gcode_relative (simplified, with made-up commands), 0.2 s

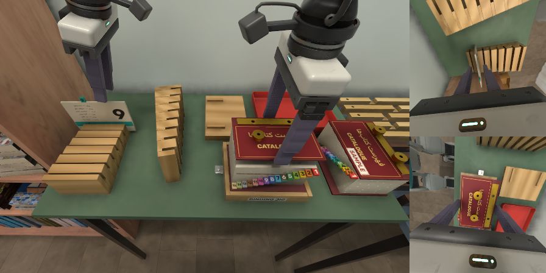R 391 -136 140, 0 0 -100, 100 -2 0, 105. L 512 230 151, 1 26 -97, -100 1 -1, 34. Base. Head 0 50. Camera 147 0 421, 64 0 -77, 0 -100 0

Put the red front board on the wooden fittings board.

T1 G91 G1 X0.0 Y0.0 Z0.0 A0.0 B0.0 C0.0 S101.2
